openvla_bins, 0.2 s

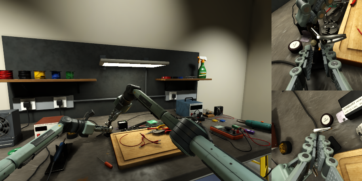R -144 170 725, -54 71 45, 75 65 -12, 3. L -167 230 709, 64 31 70, 72 7 -69, 18. Camera 343, 0 -99 -11

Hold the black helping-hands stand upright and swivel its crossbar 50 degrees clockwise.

129 128 127 128 152 132 0 128 128 128 128 128 128 0
